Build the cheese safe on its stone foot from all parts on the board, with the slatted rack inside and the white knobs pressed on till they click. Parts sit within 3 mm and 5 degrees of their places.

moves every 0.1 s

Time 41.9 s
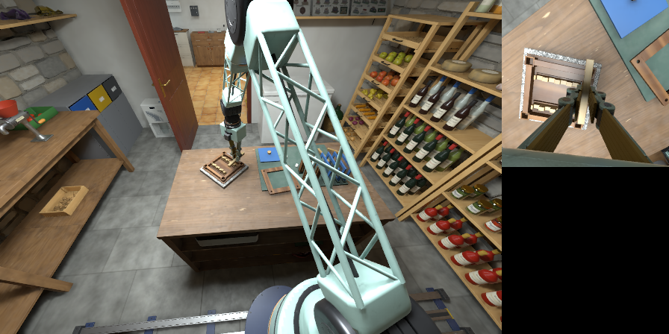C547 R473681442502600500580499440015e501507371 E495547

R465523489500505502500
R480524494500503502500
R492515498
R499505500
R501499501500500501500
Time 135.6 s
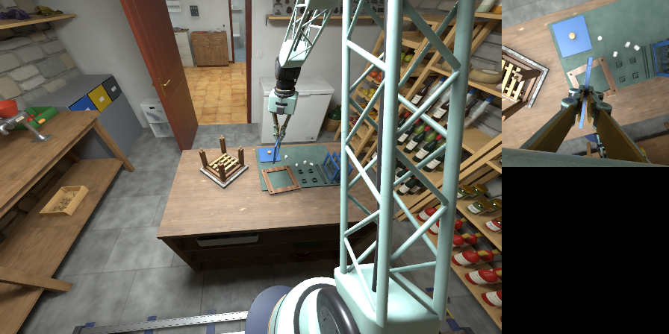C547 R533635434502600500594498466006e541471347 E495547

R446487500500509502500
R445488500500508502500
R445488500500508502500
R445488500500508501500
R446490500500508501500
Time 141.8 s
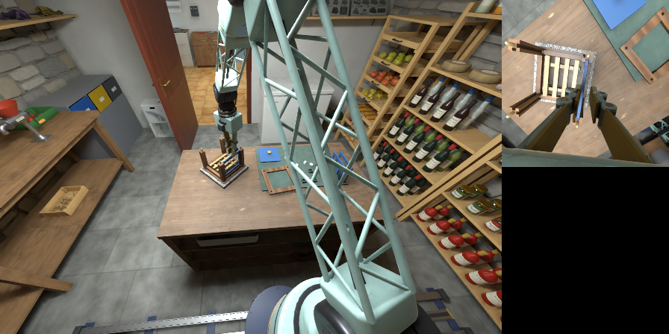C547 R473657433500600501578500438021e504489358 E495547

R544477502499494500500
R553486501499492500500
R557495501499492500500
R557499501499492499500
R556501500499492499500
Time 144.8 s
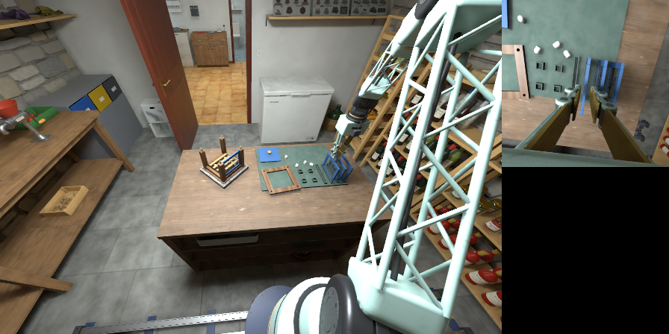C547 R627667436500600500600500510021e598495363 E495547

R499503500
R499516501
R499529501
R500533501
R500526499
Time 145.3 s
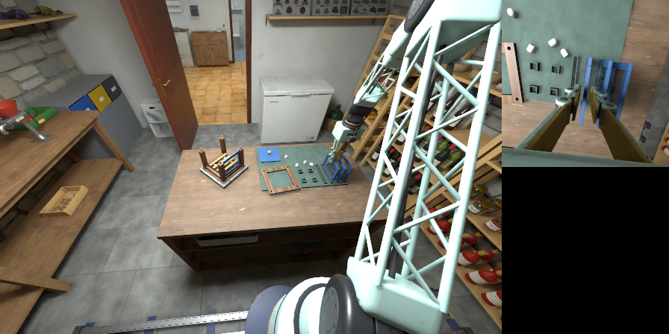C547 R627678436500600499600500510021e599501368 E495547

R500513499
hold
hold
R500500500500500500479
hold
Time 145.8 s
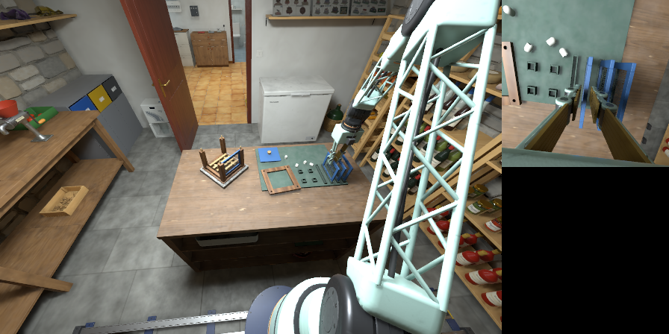C547 R627681436500600500600500510021e600503369 E495547

R500500500
hold
hold
hold
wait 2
R499483500
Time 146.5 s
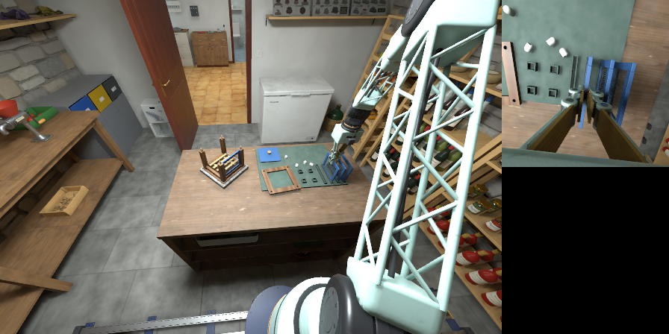C547 R627681436500600500600500510006e600503369 E495547

R496467501
R484457503500498500500
R470460506500495500500
R458465508499494499500
R452469508499493500500
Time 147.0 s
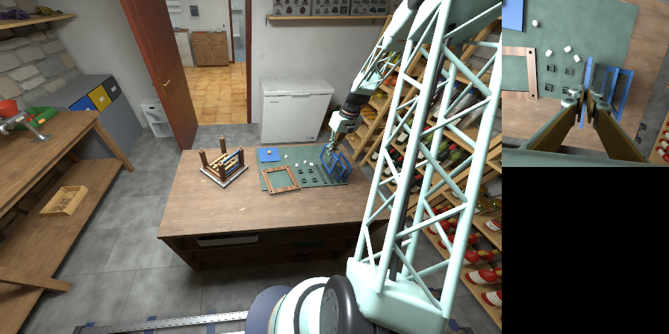C547 R615661438501600501599499515006e589490362 E495547

R449475509499493501500
R448478509499493501500
R448479509499493501500
R448481509499493501500
R447481509500492502500
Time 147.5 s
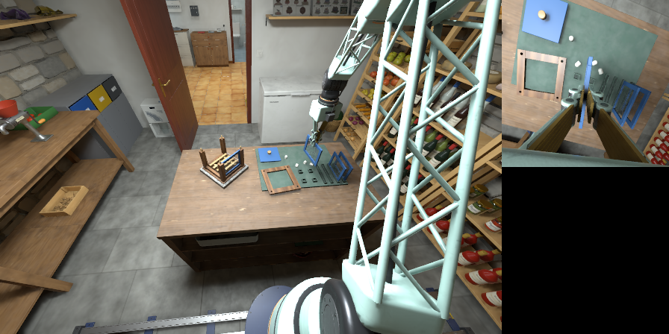C547 R588649443502600500596498528006e571483359 E495547

R447482509500492502500
R446483509500493502500
R446483510500493502500
R446484510500492501500
R447485509500492501500
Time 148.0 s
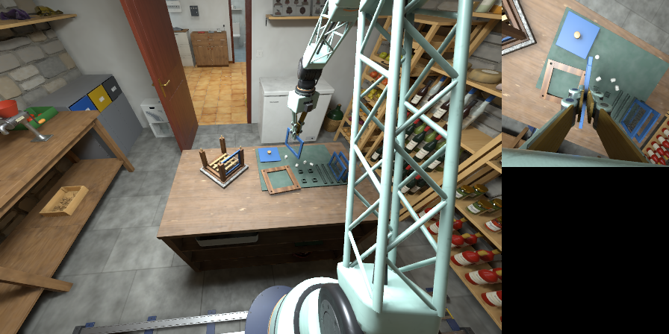C547 R559640448502600500591498542006e555479357 E495547

R446486510500493501500
R446485510500493502500
R446486510500492502500
R446486510500492502500
R446487509500493501500
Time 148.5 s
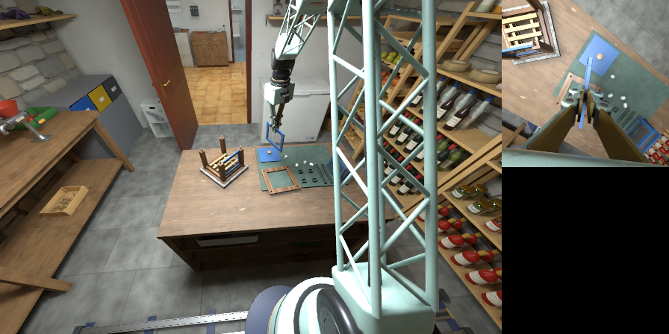C547 R530632453502600500584499554006e539479357 E495547

R446487509500493501500
R446488510500492501500
R445488510500492501500
R444490510500492502500
R444491509501492502500
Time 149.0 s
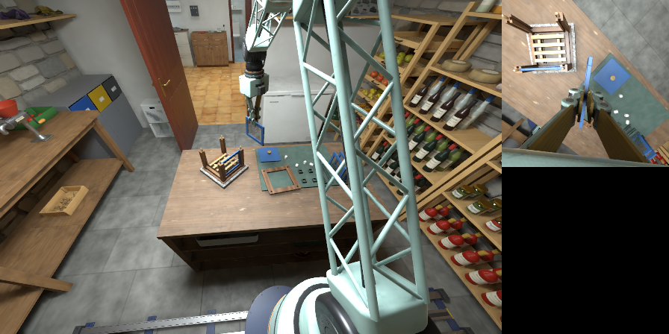C547 R501625457502600499576499565006e524483358 E495547

R445493510501492501500
R445496510501493501500
R445501510500493501500
R448509509500493502500
R463518507501494502500
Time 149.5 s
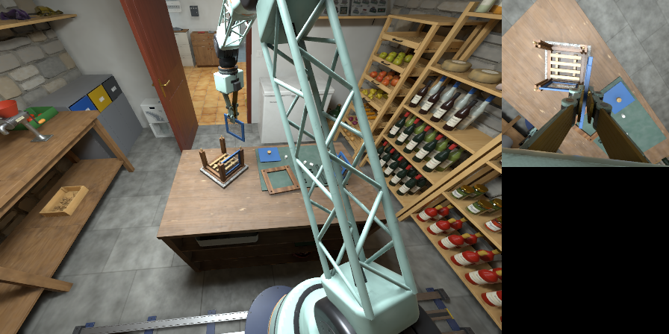C547 R472624462502600499566499575006e508492362 E495547

R481523504
R494516501
R500506500
hold
hold
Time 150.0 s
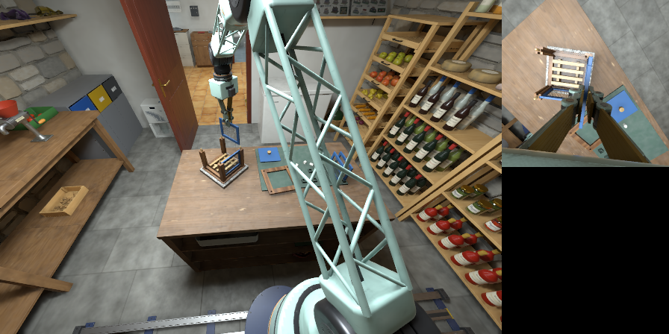C547 R466631463500600501564499577006e505495364 E495547

R500501501
R500502501
R500504500
R500505500
R500505500500499500500
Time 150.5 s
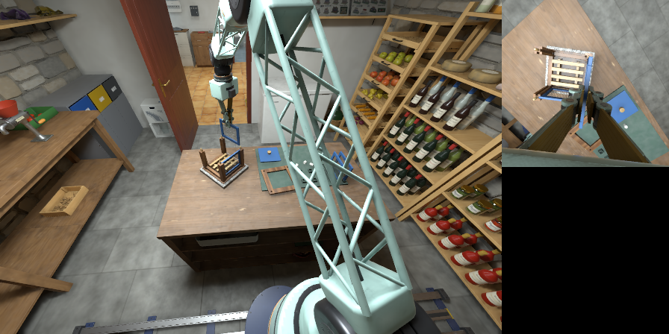C547 R466632463501600500564499577006e505496364 E495547

R500505500
R500505500
R500505500
R500505500
R500505500
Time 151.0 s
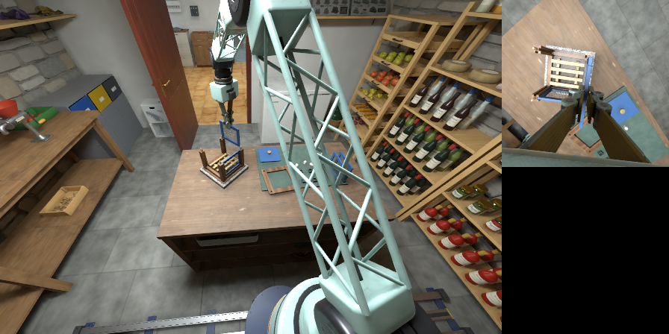C547 R466635463501600500563499577006e505497365 E495547

R500505500
R500505500
R501505500
R501505500
R500505500
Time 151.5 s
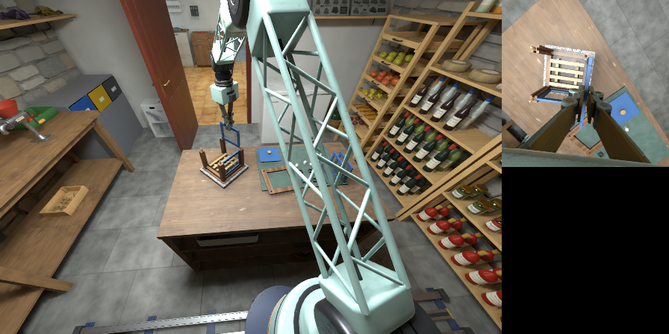C547 R466637463501600500563499577006e504498366 E495547

R500505500
R500505500
R500505500
R500505500
hold
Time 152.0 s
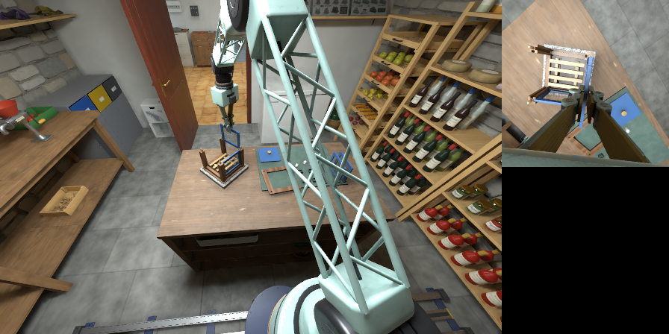C547 R466640463501600500563500577006e504499367 E495547

hold
hold
R500511500
R500524500
R500533500
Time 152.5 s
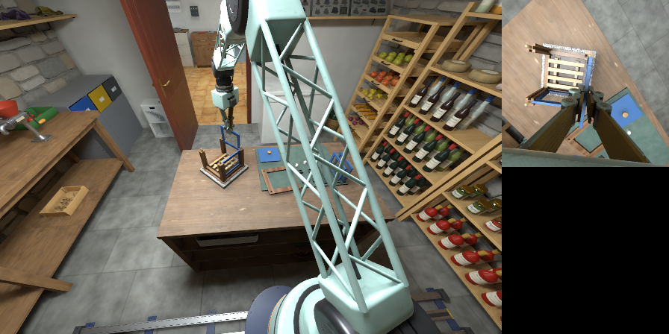C547 R466643463501600500563500577006e503502369 E495547

R500533500
R500533500
R499533500
R500532500
R500529500
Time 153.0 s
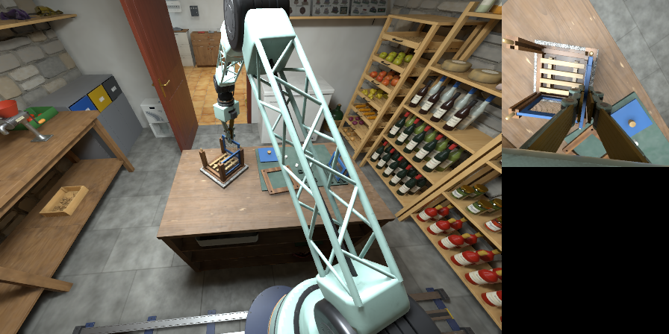C547 R466663463501600500563500577006e501510374 E495547

R500522500
R500514500
R500506500
hold
hold
R500500500
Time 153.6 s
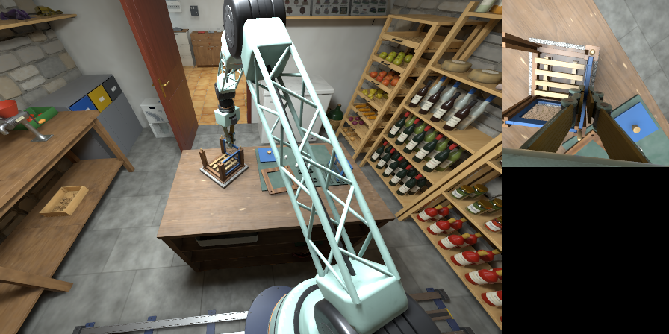C547 R466670463501600500564500577006e500514376 E495547

hold
hold
hold
R500500500500500500510
hold
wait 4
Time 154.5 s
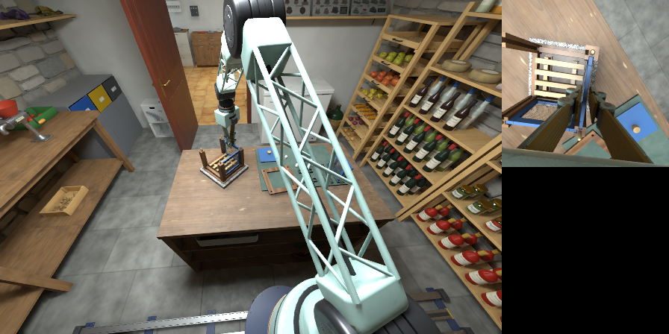C547 R466670463501600500564500577016e500514376 E495547

R500485500
R502469500500500500505
R510456499500501500500
R520457497499503500500
R534467495499505500500
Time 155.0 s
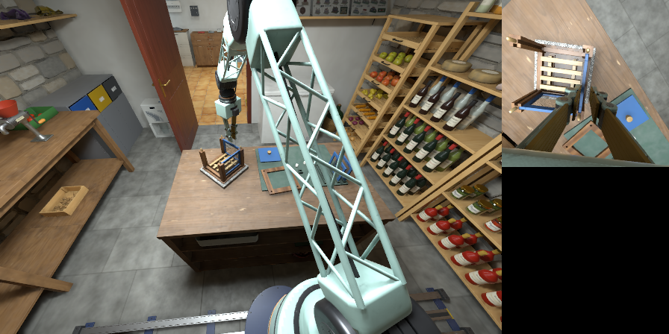C547 R470654463500600501565499576021e505504371 E495547

R546478492499506500500
R553489492499507500500
R554494492499507500500
R554497491499507499500
R554500491499507499500
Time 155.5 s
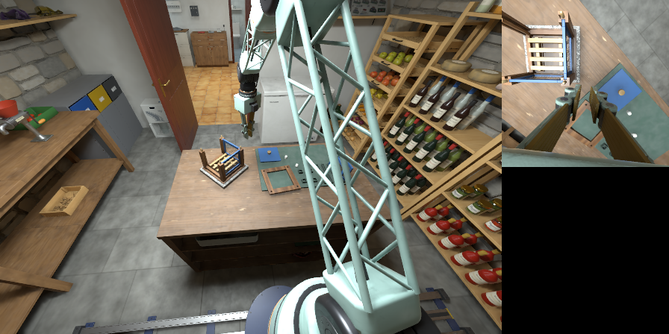C547 R497647459499600501574500567021e521492366 E495547

R554502492499507499500
R554503491499507499500
R554505491499507498500
R553506491499507498500
R553506492499507499500
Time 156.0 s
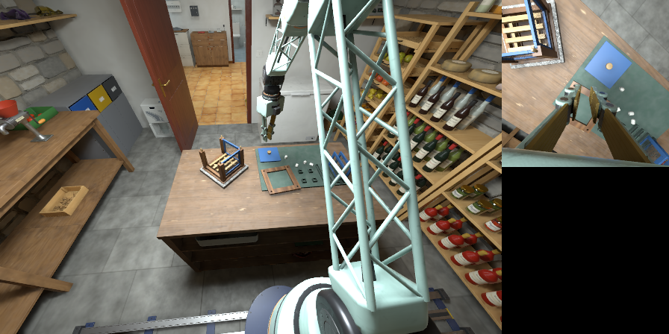C547 R523649454500600500581500558021e537488365 E495547

R554506492500507499500
R554508491500507499500
R553508492500507498500
R553509492499507498500
R553509492499507499500
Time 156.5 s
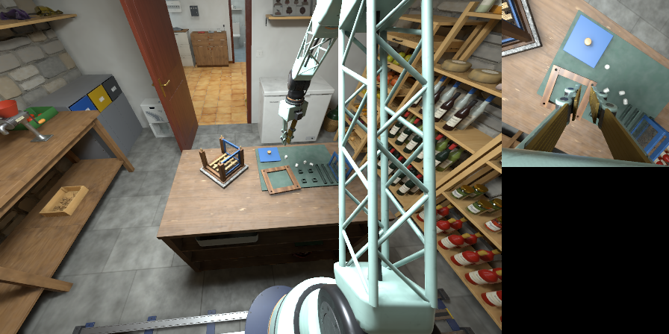C547 R552653450499600500588500547021e553487365 E495547

R553509491500507499500
R553508491500507498500
R553508491500507498500
R553509492500507499500
R554509492500507499500
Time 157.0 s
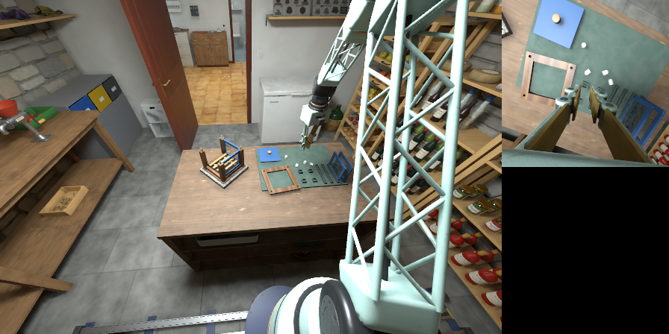C547 R583658445499600500594501534021e571488365 E495547

R554508492500507498500
R553509492500507498500
R553509491500507499500
R553509491500507499500
R553508492500507498500
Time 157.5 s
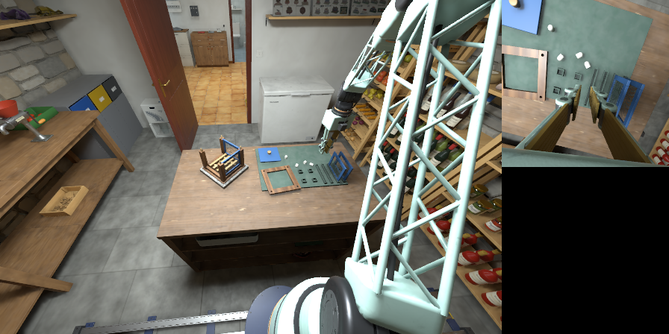C547 R612663441499600500598501521021e588492364 E495547

R552508492500507498500
R550508492500506498500
R543508493500505499500
R532506495500504499500
R518502498500503498500
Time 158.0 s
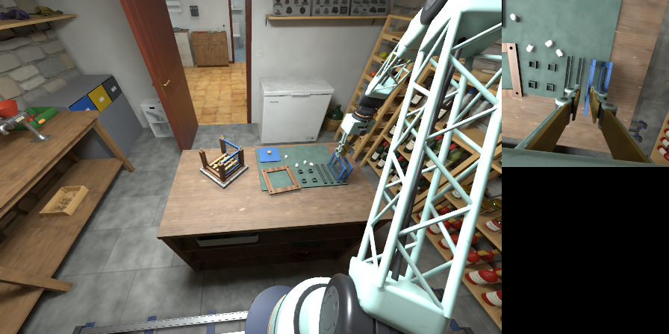C547 R636667437499600500599501511021e603497363 E495547

hold
R499500500
hold
hold
hold
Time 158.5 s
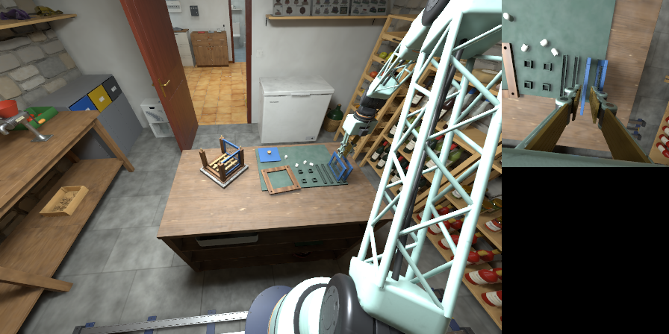C547 R637667437500600500600500510021e604497363 E495547

R500515500
R500530500
R500535501
R499526501
R499513499
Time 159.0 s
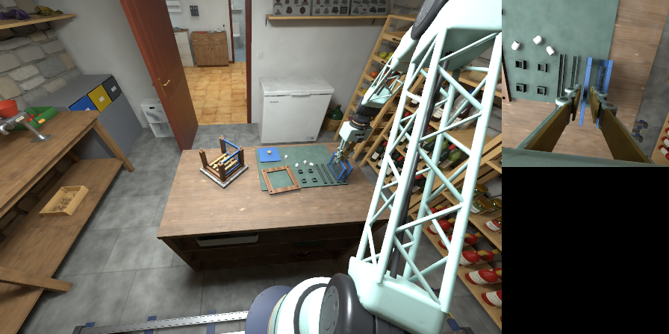C547 R637679437500600499600500510021e606505368 E495547

hold
hold
R500499500501500500479
hold
R500500500
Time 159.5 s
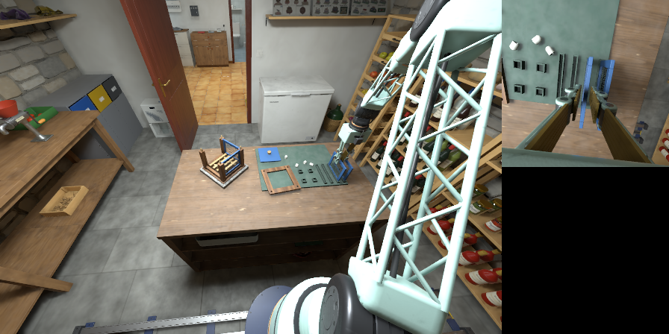C547 R637680437501600500600499510017e606505368 E495547

hold
hold
hold
hold
hold
R500485500
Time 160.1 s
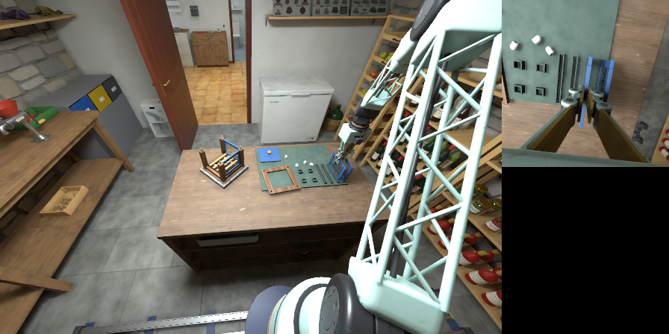C547 R637680437500600500600500510006e606505368 E495547

R497469500
R485458499499498500500
R471461499499496500500
R460467499499495500500
R454471499499495500500
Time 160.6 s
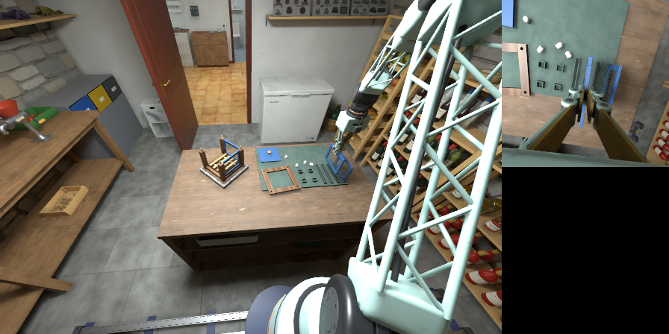C547 R624660437502600501599498515006e596492361 E495547

R452477499499495501500
R450479499499494502500
R449480498499494502500
R449481499499494502500
R448483498499494501500
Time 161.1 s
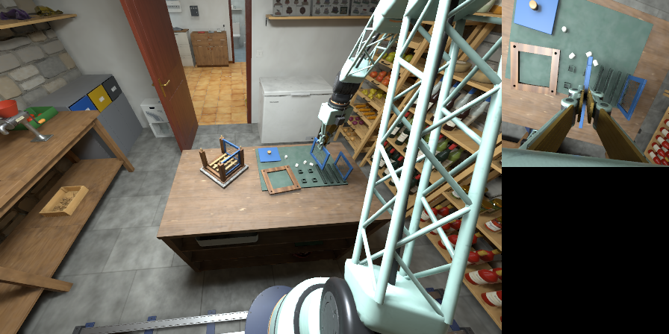C547 R597650436502600501597498526006e579481356 E495547

R448483499499494501500
R447483499499495502500
R448484499499495502500
R448485498499494502500
R448485498500494502500
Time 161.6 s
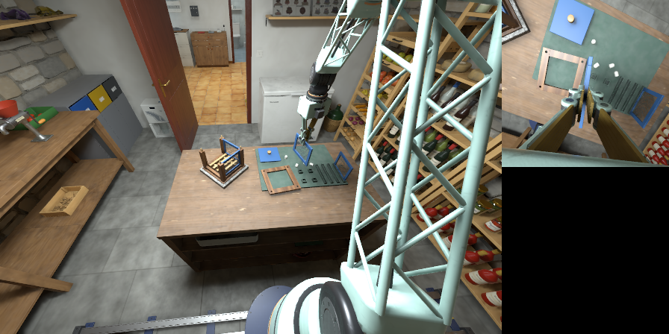C547 R569641435502600500593498536006e562474351 E495547

R447486499500494502500
R447485499499494501500
R448487499499494501500
R448487499499494502500
R447486499500494502500
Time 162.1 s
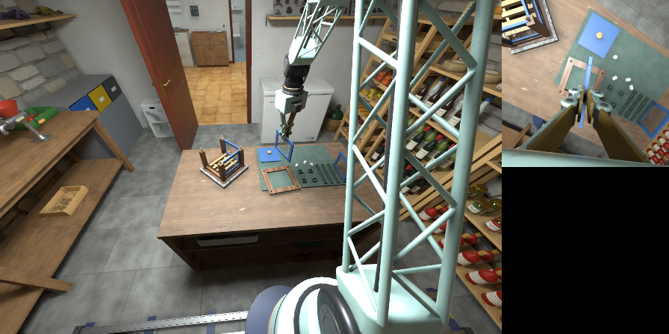C547 R542633434502600500589499546006e547470347 E495547

R447486499500494502500
R447487499500494501500
R448488499500494501500
R447488499500494502500
R447488499500494502500
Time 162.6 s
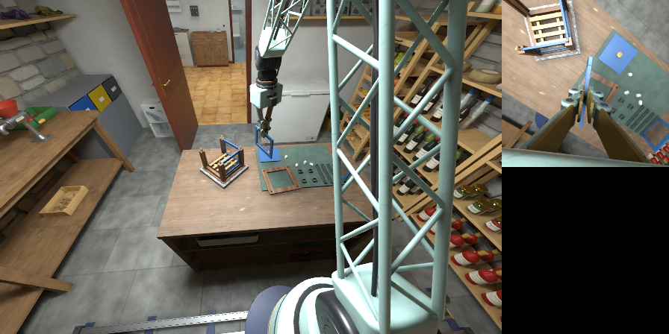C547 R516627433502600501584498554006e533468342 E495547

R447488499500494502500
R446490498499494502500
R446491499500494501500
R447491499500494501500
R446492499500494502500
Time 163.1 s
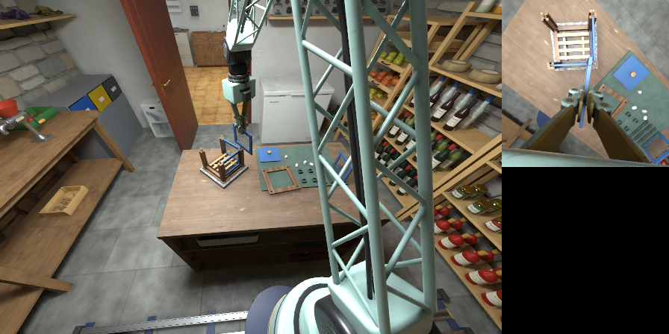C547 R484621432502600500577499564006e518470340 E495547

R446493499500494502500
R446495499500494502500
R446496498500494501500
R447499499500494501500
R447504499500494501500
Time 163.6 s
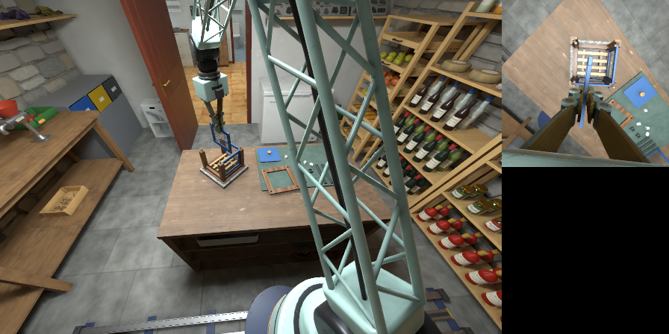C547 R456619431502600500569499572006e504475341 E495547

R449512499501494502500
R455520498501495502500
R470526499501497502500
R486527500500498502500
R497517501
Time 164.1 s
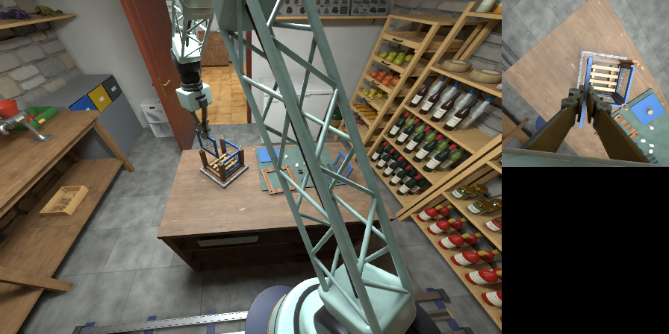C547 R439630430501600500564499577006e491483344 E495547

hold
hold
hold
R500501500
R500503500
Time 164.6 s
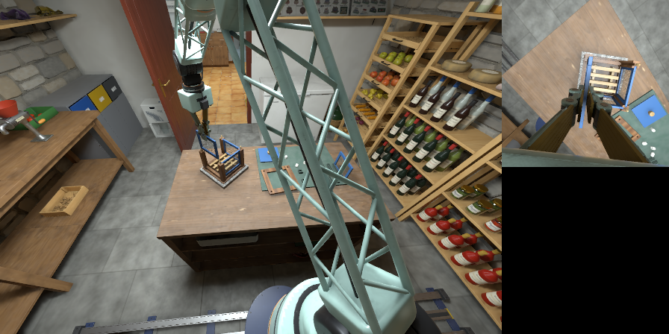C547 R439630431500600500564500577006e491483345 E495547

R500504500
R500505500
R501505499
R501505499
R500505500
